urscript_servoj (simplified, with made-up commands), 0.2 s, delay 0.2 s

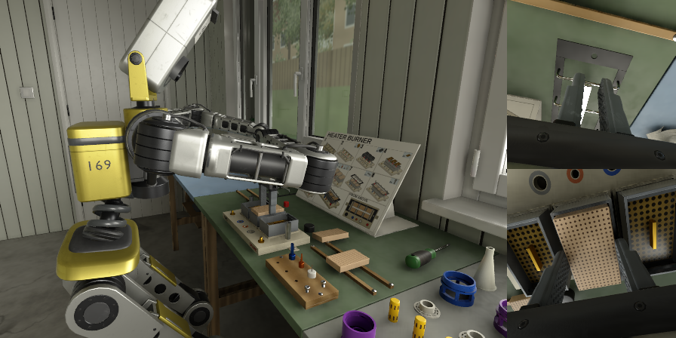R joints 78 17 -83 105 80 -96 85, 370 -6 72, 0 0 -100, -4 100 0, 51. L joints 96 52 -106 90 -92 71 -140, 515 293 65, 15 0 -99, -2 100 -1, 17. Torso joints 301. Base. Camera -6 -779 398, 38 89 -23, 92 -39 -1
right: servoj([1.3595, 0.2989, -1.4564, 1.8316, 1.3912, -1.6723, 1.4762])
right: rq_move(137)
left: servoj([1.6704, 0.9158, -1.8547, 1.5718, -1.6017, 1.2442, -2.4515])
left: rq_move(216)
set_torso([0.301])
set_base([0.000, 0.000, 0.0000])

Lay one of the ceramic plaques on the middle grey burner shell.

right: servoj([1.3583, 0.2990, -1.4578, 1.8315, 1.3895, -1.6708, 1.4761])
right: rq_move(102)
set_base([0.000, 0.000, -0.0002])
